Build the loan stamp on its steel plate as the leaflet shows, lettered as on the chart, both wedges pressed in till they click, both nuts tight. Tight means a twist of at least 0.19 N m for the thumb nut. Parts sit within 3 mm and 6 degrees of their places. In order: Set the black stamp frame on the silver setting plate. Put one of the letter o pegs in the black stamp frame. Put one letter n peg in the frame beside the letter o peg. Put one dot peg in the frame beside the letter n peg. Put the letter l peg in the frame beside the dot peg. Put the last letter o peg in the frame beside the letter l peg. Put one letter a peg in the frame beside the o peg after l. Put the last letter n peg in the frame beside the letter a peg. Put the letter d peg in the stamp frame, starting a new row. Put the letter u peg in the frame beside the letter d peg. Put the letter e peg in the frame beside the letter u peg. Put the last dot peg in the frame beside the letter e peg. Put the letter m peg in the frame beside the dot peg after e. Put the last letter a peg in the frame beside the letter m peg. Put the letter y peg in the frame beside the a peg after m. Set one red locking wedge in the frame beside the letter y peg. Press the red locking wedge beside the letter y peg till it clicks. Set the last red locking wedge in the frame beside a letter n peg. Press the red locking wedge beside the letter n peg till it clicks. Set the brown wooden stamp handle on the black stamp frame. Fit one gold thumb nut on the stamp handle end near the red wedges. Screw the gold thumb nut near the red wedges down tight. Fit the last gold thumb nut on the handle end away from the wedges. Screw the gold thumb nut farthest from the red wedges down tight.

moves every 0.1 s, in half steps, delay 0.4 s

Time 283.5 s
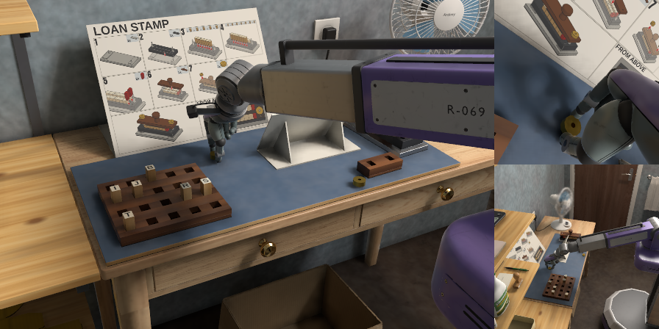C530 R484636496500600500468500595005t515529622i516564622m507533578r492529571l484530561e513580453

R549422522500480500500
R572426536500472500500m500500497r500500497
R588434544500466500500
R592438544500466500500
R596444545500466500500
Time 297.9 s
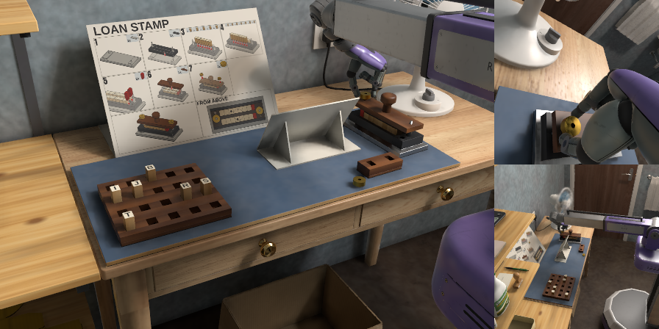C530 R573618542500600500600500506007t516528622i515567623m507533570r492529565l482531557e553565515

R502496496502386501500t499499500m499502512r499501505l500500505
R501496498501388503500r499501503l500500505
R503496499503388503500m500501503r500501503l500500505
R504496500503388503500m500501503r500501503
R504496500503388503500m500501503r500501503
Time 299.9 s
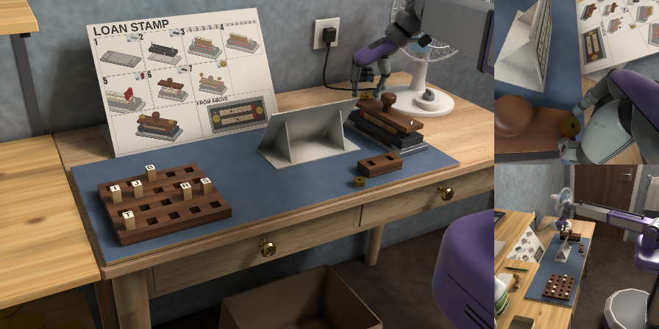C530 R573617542501600500400501499017t515523622i516573623m506537587r492531578l482532571e601565521

Rt500505500i500495500
Rt500505500i501493500
Rt500504500i501493499
Rt500502500i500499500
Rt500504498i500495499m500499499r500500499l501500500
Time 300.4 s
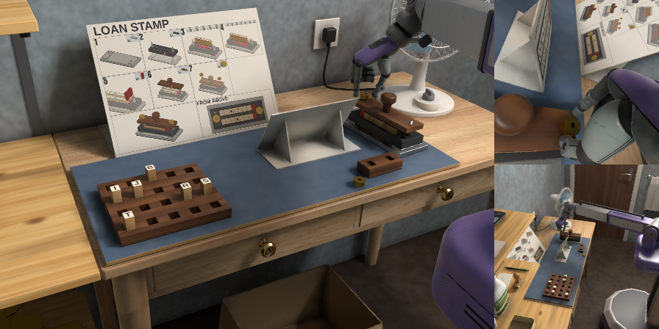C530 R573618542500600500400500498011t515527622i515569623m506537587r492531578l482532571e602565521

Rt501509497i501490499m500498496r500499496l501500497
Rt501512496i502486498l502499496
Rm500498496r500499496l502499496
R501498498500504500500t501512496m500498496r500499496l502499496
R501500498500514500500t501513496m500498496r500499496l501499496
R501500498500532500500m500499496r500499496l501499496
R501500498500552500500t501512496m500499496r500499496l501499496
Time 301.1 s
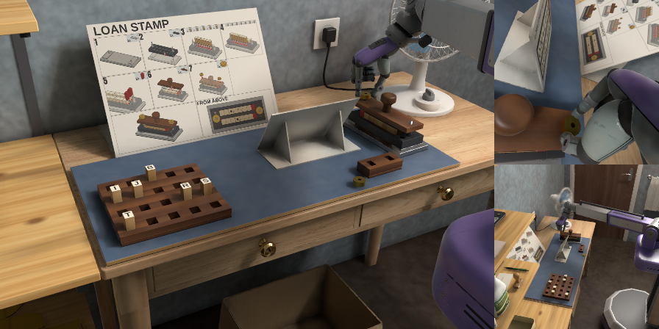C530 R573618542500600500400500498005t515530622i515565623m506535584r492531576l482532568e602565521

R501500498501572498500m500499496r500499496
R501500498501594498500m500499496r500499496l500500498
R503500499503610499500t503513496m500499496r500499496l500501499
R503500499503616499500
R502500496503614499500m500500497r500500496l500501499
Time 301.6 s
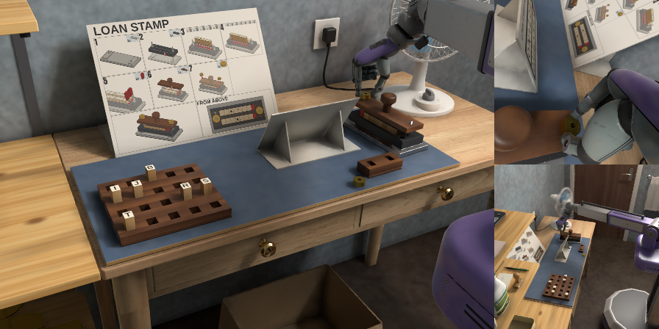C530 R573618542500600499402500519004t514529622i516564623m506533578r492529571l484530561e602565515

R502500496503614499500
R502500496503614499500
R501500498503614499500m500501498r500501498l501500500
R499500497501614498500
R499500497502616496500
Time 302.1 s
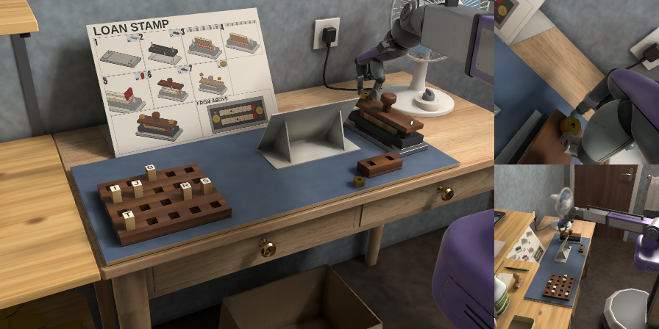C530 R573618542500600499454501589003t514530622i516565623m507532573r492528566l483530558e592564495

R501498498500616496500
R501498498499616497500
R500500500499616497500
R498500499499616497500t503512497r499500498
R498498499499616497500
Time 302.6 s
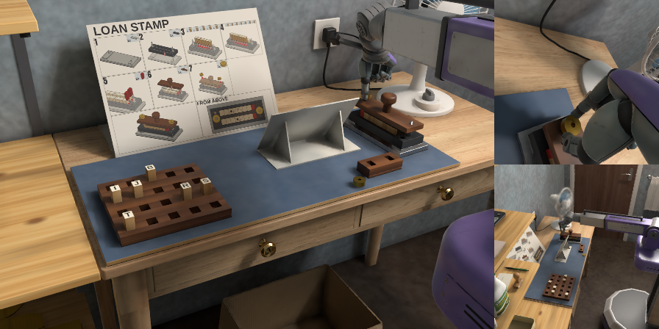C530 R573618542499600500547501588004t514530621i516565623m507533570r493529565l483531557e571565491

R498498499498616499500
R498500499496592498500
R498500499496550498500t504513496
hold
hold
